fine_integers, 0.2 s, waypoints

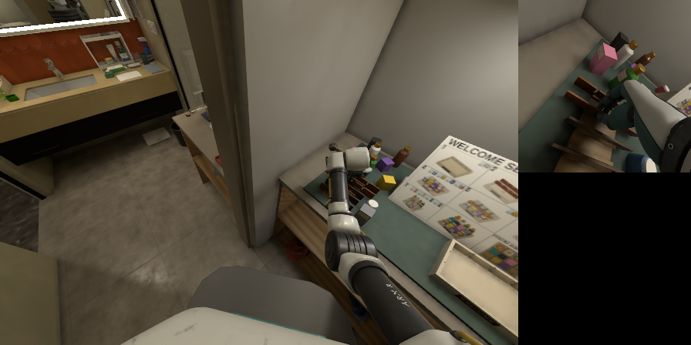R 635 -283 52, 0 0 -100, 77 -64 0, 0, tips 15 39 124, 24 53 125, 7 53 126, -10 40 61, -21 39 55. Base. Camera 79 12 658, 63 13 -76, 20 -98 -1
63499,-28262,5164,28414,13374,5,0,1511,3881,12449,2370,5328,12532,679,5304,12609,-955,4034,6130,-2062,3945,5524,0,0,0

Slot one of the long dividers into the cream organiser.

63478,-28240,5132,28424,13369,1,0,1682,5310,11955,2256,4773,12345,575,4319,12114,-957,4036,5874,-2063,3939,5351,-8,1,3
